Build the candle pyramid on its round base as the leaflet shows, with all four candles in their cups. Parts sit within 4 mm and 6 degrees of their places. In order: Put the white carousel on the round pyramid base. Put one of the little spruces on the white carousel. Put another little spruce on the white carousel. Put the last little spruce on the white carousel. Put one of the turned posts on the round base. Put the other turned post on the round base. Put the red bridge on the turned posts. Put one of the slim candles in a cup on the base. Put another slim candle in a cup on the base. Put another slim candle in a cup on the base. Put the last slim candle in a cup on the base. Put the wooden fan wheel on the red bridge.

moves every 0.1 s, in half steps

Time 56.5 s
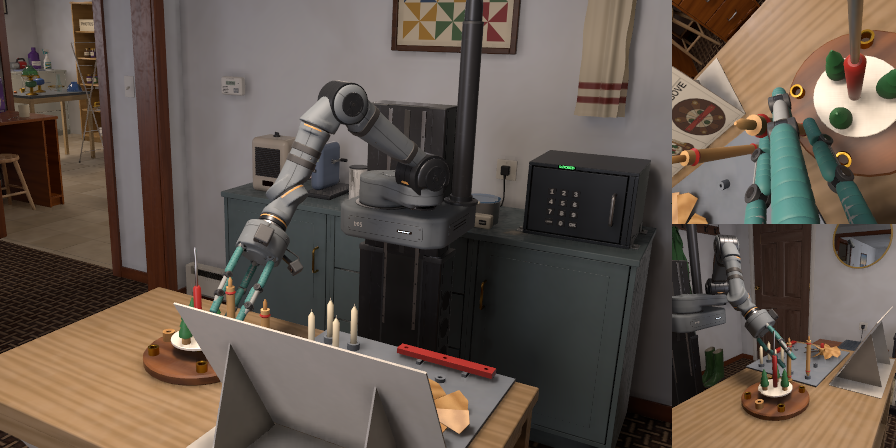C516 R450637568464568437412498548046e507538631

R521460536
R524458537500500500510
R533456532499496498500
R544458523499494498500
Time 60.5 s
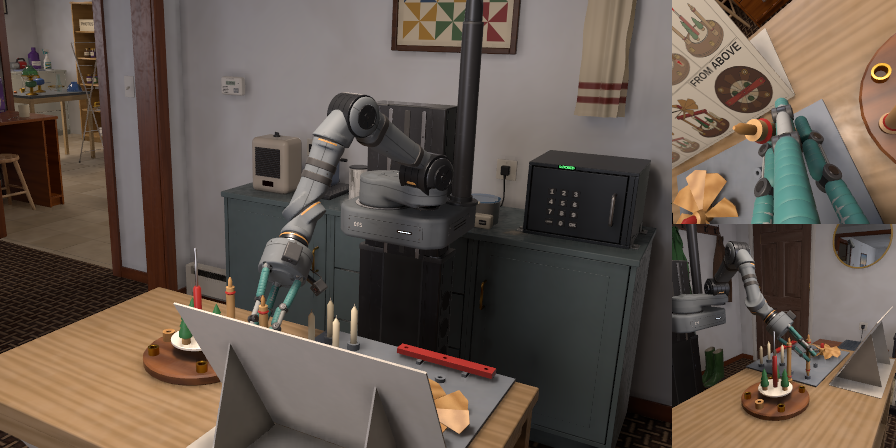C516 R468638546474564428406500534024e513544621

R497426523500502500500
R491418545500504500500
R481422567500506500500
R475432580500506500500
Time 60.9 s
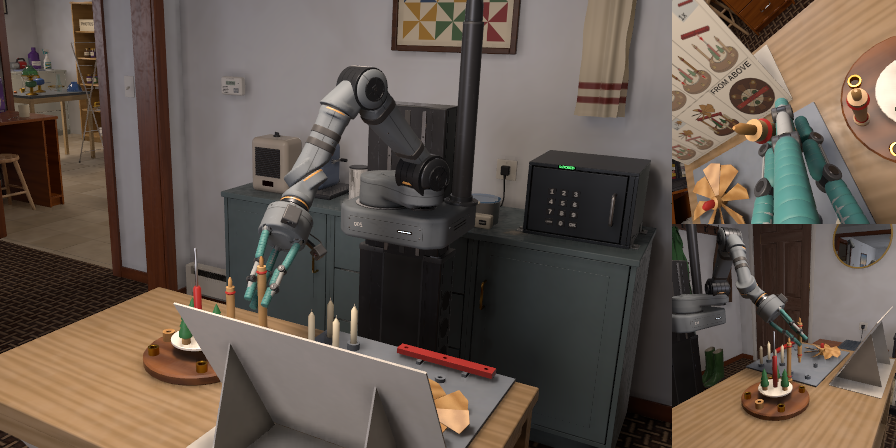C516 R465621557471564429407499537024e517530629

R466444588500508500500
R455456592502508499500
R442468590502508499500
R429478584500508500500e474486539
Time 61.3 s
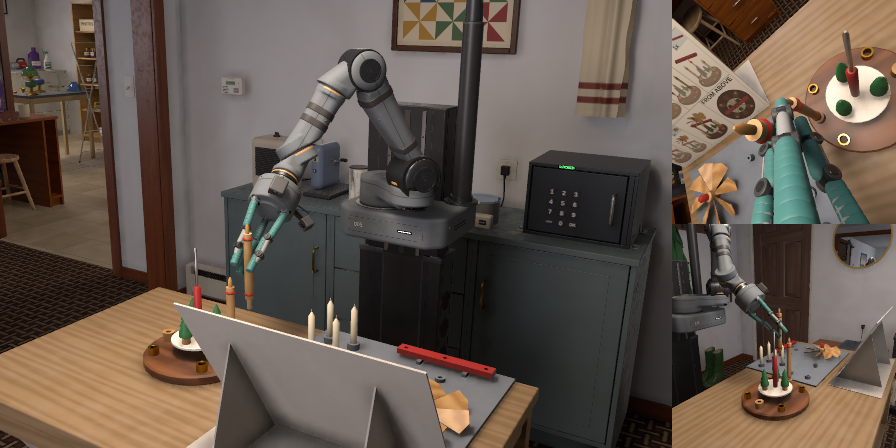C516 R455612577466564431410499543024e517521640

R418484577500508500500e465498535
R412490571500508500500
R403498560500510500500
R397510547500510500500
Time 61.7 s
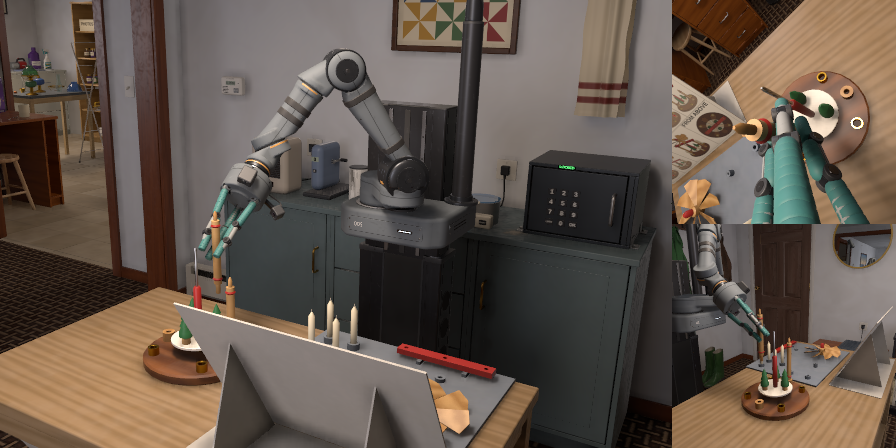C516 R435611591462564434413499549024e507521646

R397528526501510502500
R401542505501508502500
R414558488499508503500
R429566479
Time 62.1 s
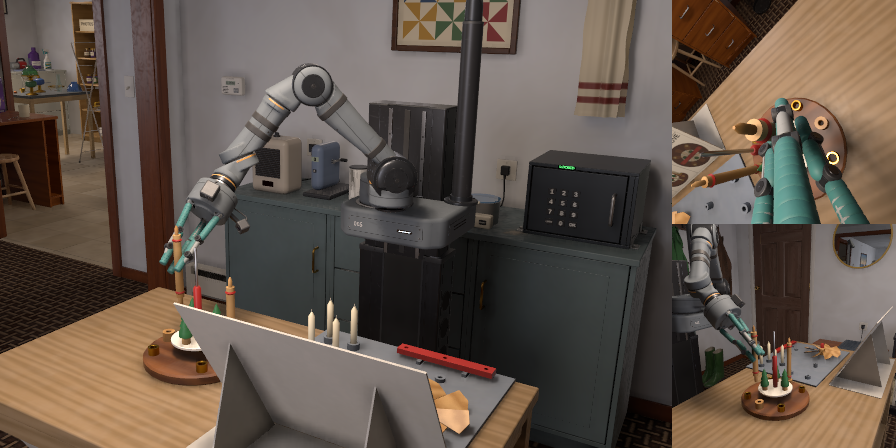C516 R416622592459564436415499553024e489530645

R457560482
R479546489
R496526493
hold
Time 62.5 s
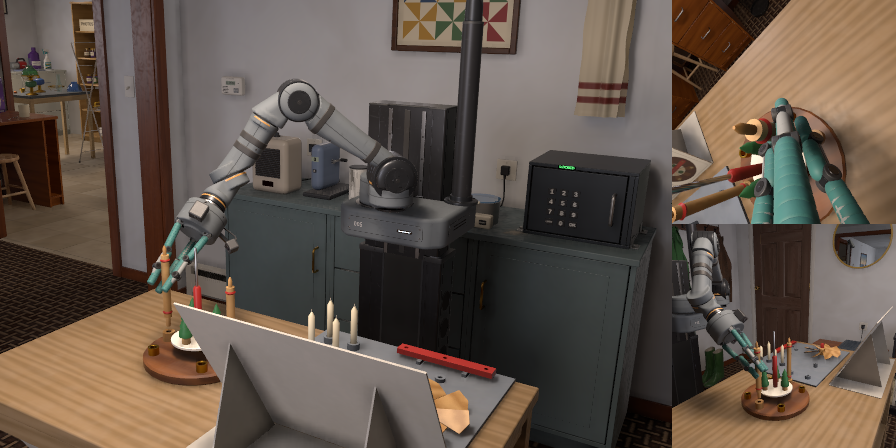C516 R411630589458564435415498553024e481539643

hold
hold
R500508500502500499500
R498516501503500498500
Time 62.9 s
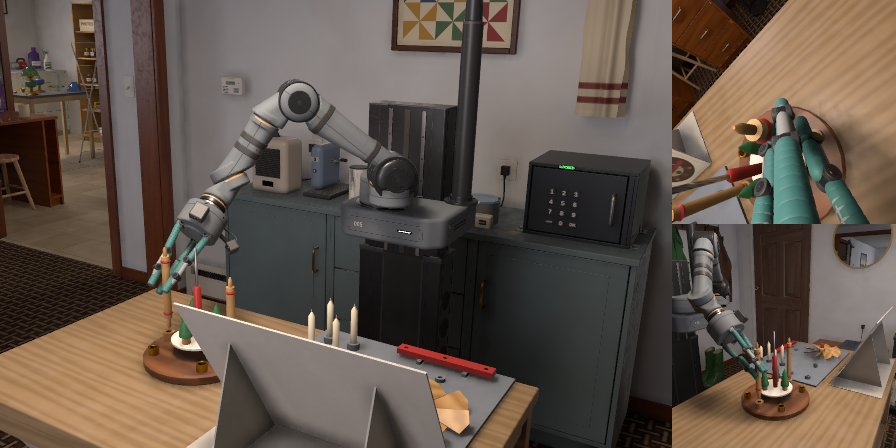C516 R411630589458564436416498553024e481539643

R498520501
R500522500e499520498
R500526500
R501530502
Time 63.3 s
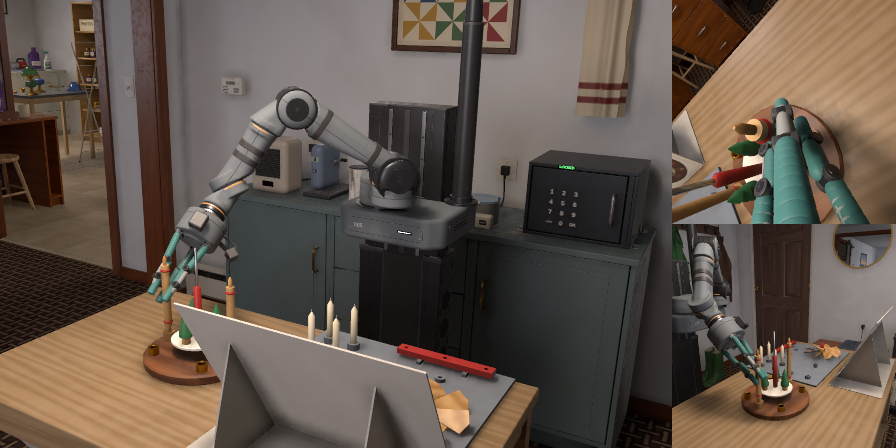C516 R411636589458565436415498553024e480543642

R500520500
R500508500
hold
hold
R501500502500500500521
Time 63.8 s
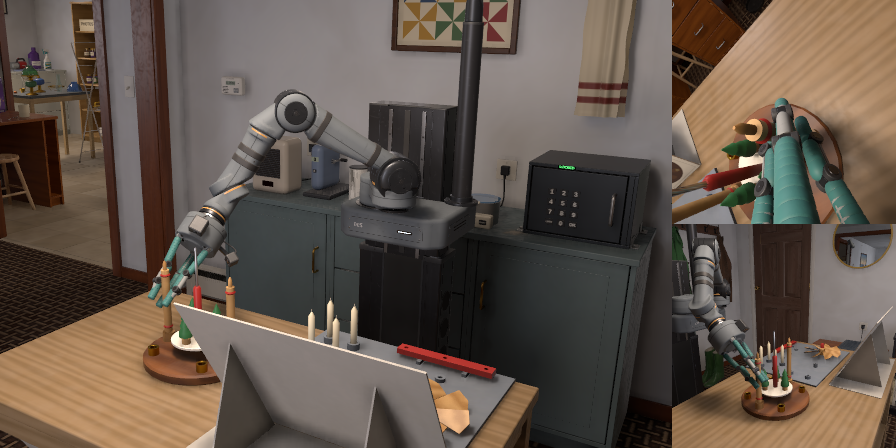C516 R411638589458565437416498553024e479545642

hold
hold
hold
hold
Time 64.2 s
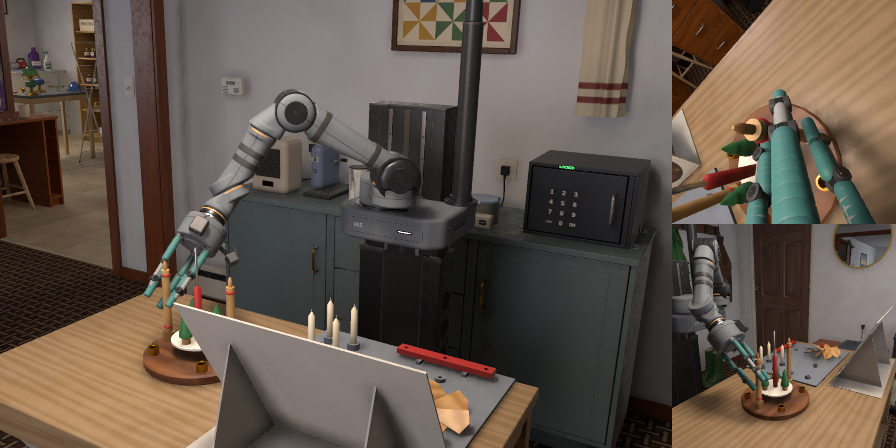C516 R411638590458565437416498553045e479545642

hold
R504492507
R515478521
R522464533
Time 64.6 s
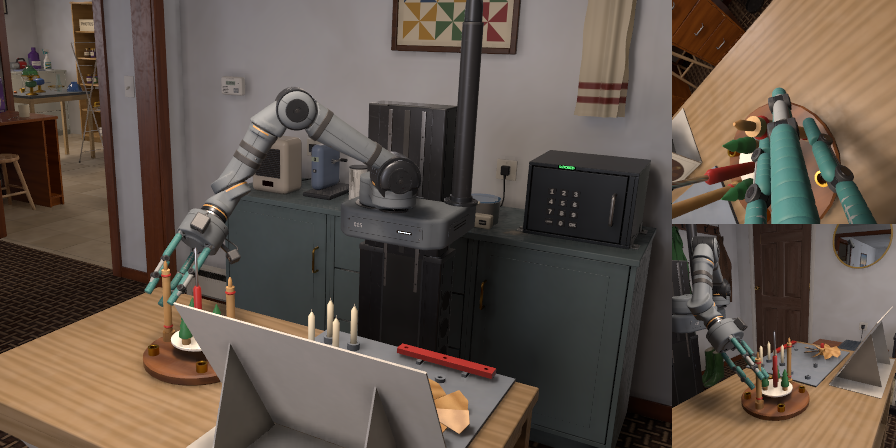C516 R412636592458565437416498554046e481542643

R526458540
R535460540499502498518
R547462537501504497500
R568468529501506495500
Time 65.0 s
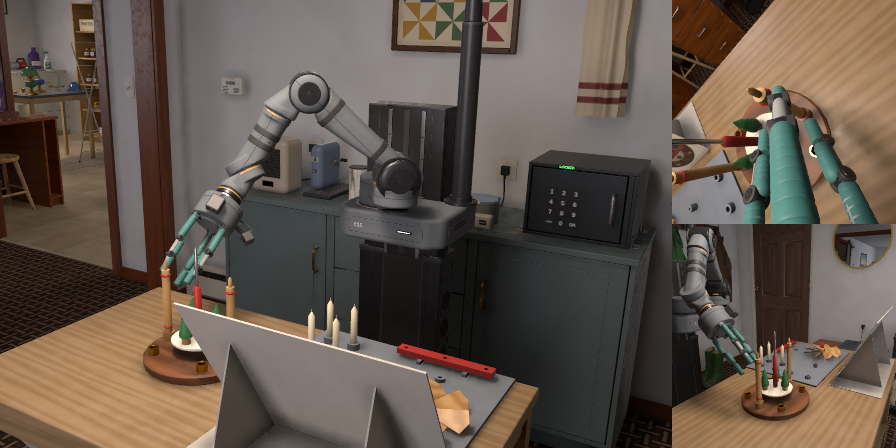C516 R420627600457565437417498555054e489533649

R589480517503514489500
R597492503504520484500
R596500494506524483500
R592506490505528481500
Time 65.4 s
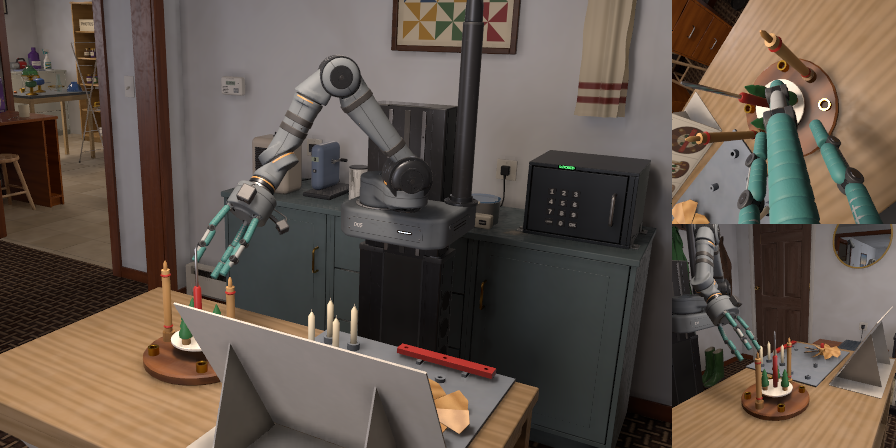C516 R437624602456569443423504564063e507524648

R591508488505530481500
R589508485507528480500
R588508483507528480500
R588508483505528481500
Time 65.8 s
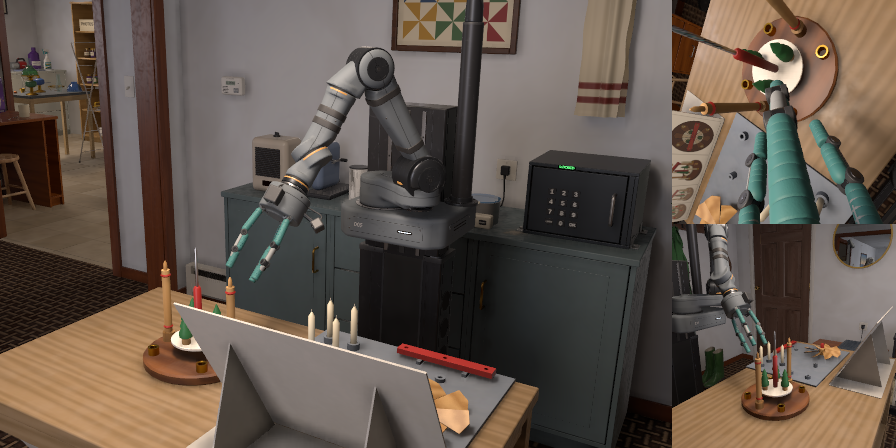C516 R458625598455578457442512581064e524520644

R589508482505528481500
R588506480505528481500
R586506480505528481500
R585506478505528481500e550500491
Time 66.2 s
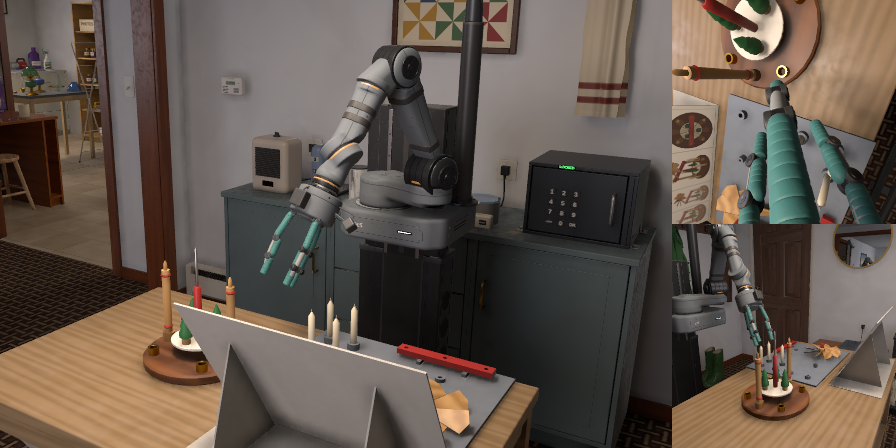C516 R477626594459585468463516591064e538519642

R586504477505528481500
R583504476506528483500
R586506477505528481500
R587508479505528481500
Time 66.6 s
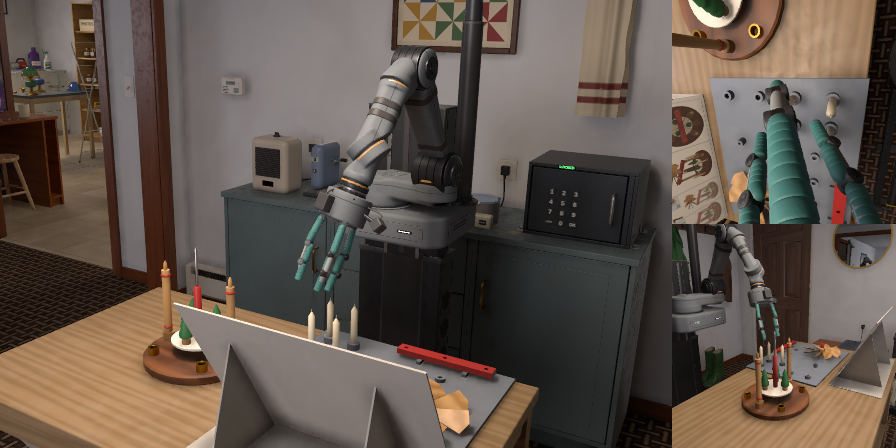C516 R496627589465591479486517598063e547519639

R586512480505526481500
R586518480505526481500
R584520481503528482500
R585522482503528482500
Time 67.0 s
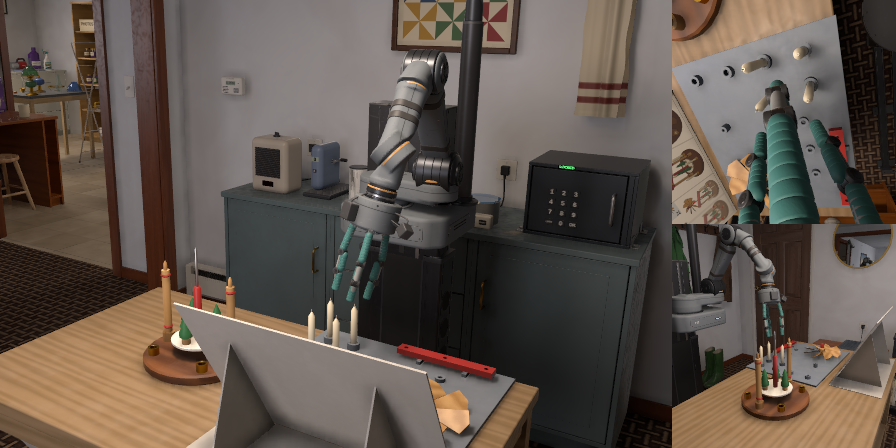C516 R514630584474596489509514599064e552521634

R585522482504528479500
R584524481504528479500
R583524479503528482500
R586524480503528482500
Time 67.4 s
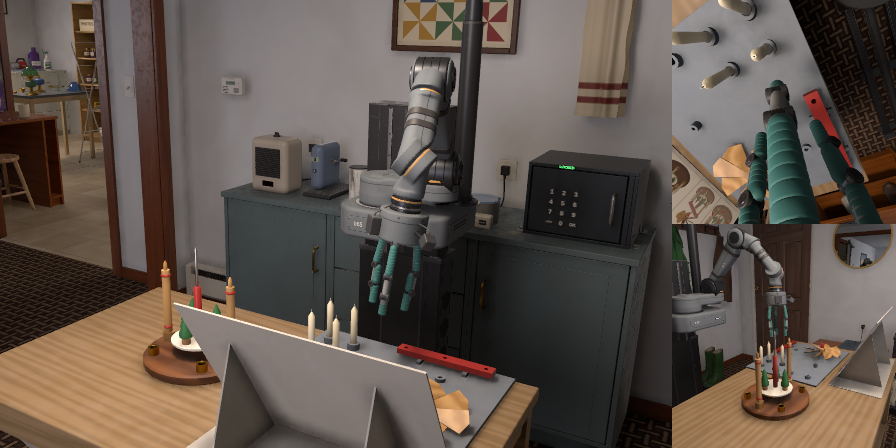C516 R533635580486599496532508594064e556525627

R587524479503526482500
R589526478501524483500
R592528478501520486500
R582526482501512490500
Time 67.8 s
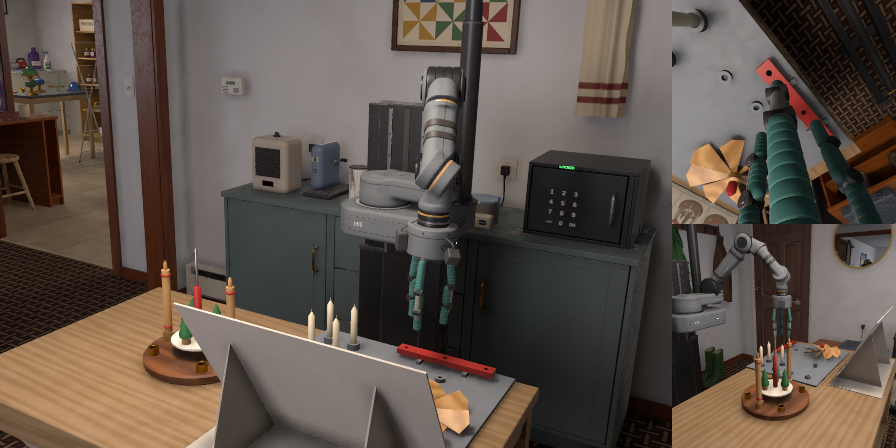C516 R552641575497600500549502587063e561530621

R561522485
R535516489498502497500
hold
R502500499499500498500
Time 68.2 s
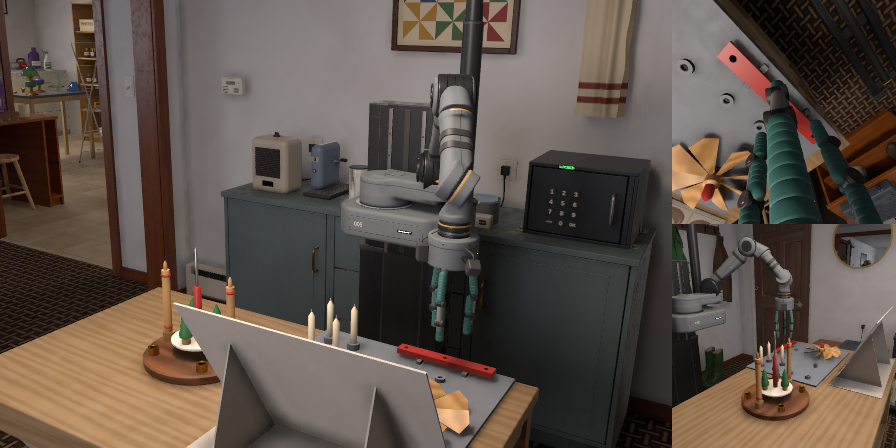C516 R561645573499600500551500586064e565533618

hold
R500500500
R500514500
R502536499
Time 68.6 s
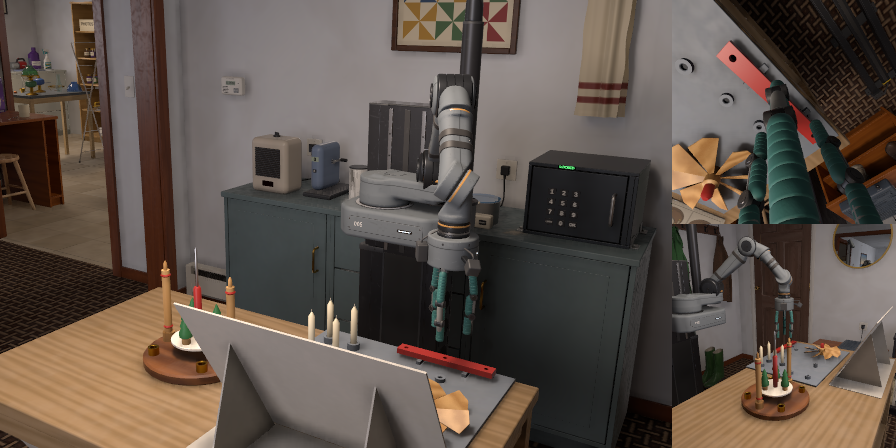C516 R561645573500600500551500586064e565533618

R501554497
R499560498500502500500e501540478
R500556500
R501544502
